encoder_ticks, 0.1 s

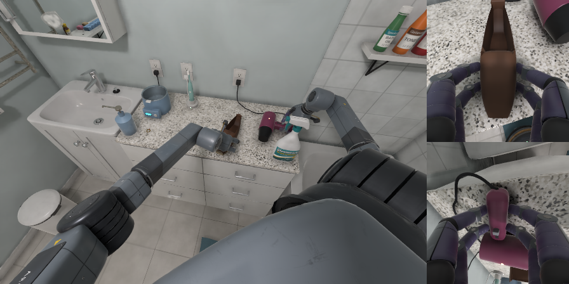R joints -12 49 31 61 -119 67 7, 479 -763 33, 33 -2 -94, -57 79 -22, 35, tips 22 -26 175, 22 27 175, -22 25 175, -22 -29 175. L joints 52 -17 -84 41 -130 32 -90, 581 -424 37, 35 -57 -74, -88 -47 -6, 63, tips 22 41 176, 22 -41 176, -22 -38 175, -22 44 175. Torso joints 796. Camera 114 -42 772, 52 -34 -78, -55 -84 0
1912,2600,2406,2744,692,2815,2127,35,22,-26,175,22,27,175,-22,25,175,-22,-29,175,2645,1852,1095,2509,568,2418,1020,63,22,41,176,22,-41,176,-22,-38,175,-22,44,175,796

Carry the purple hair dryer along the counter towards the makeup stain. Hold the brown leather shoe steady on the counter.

1898,2607,2416,2765,696,2824,2139,20,22,-3,166,22,-7,161,-22,-7,161,-22,5,162,2644,1852,1096,2507,568,2415,1018,48,22,15,168,22,-5,165,-22,-4,164,-22,10,167,796
